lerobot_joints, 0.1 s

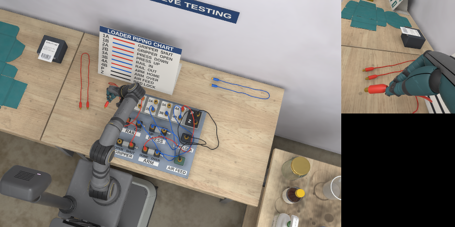R joints -4 21 -12 84 49 85 -66, 465 103 175, -38 23 -90, 51 86 0, 0, tips 14 35 106, 14 47 107, 5 37 57. Torso joints 493. Base. Camera -35 -333 1957, 28 7 -96, 30 -95 2
{"j1.pos": -4.4, "j2.pos": 20.8, "j3.pos": -12.1, "j4.pos": 83.5, "j5.pos": 48.6, "j6.pos": 85.1, "j7.pos": -65.8, "grip.pos": 0, "thumb_x.pos": 14.3, "thumb_y.pos": 34.9, "thumb_z.pos": 105.9, "index_x.pos": 13.8, "index_y.pos": 47.3, "index_z.pos": 106.6, "middle_x.pos": 5.2, "middle_y.pos": 36.9, "middle_z.pos": 56.6, "t1.pos": 493.1, "forward.pos": 0.0, "left.pos": 0.0, "turn_left.pos": 0.0}

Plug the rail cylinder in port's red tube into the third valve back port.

{"j1.pos": -0.5, "j2.pos": 24.7, "j3.pos": -18.3, "j4.pos": 76.5, "j5.pos": 48.0, "j6.pos": 86.7, "j7.pos": -72.2, "grip.pos": 0, "thumb_x.pos": 13.0, "thumb_y.pos": 44.2, "thumb_z.pos": 103.3, "index_x.pos": 15.3, "index_y.pos": 36.2, "index_z.pos": 103.5, "middle_x.pos": 5.2, "middle_y.pos": 36.8, "middle_z.pos": 57.0, "t1.pos": 492.7, "forward.pos": -0.1, "left.pos": 0.1, "turn_left.pos": 0.0}
